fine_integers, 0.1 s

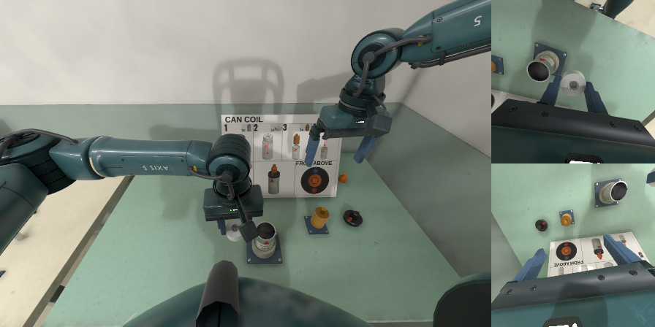R 403 -244 1080, 0 0 -100, 0 100 0, 110. L 324 -7 957, -1 0 -100, 0 100 0, 45. Base. Camera 113 -9 1344, 74 -8 -67, -10 -99 0
40321,-24418,107979,-4,31414,-30,11000,32443,-683,95690,75,-31357,-66,4479,0,0,0

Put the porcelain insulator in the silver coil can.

40315,-24420,107971,-5,31416,-14,11000,33049,-4461,95490,60,-31390,14,4029,1,1,0
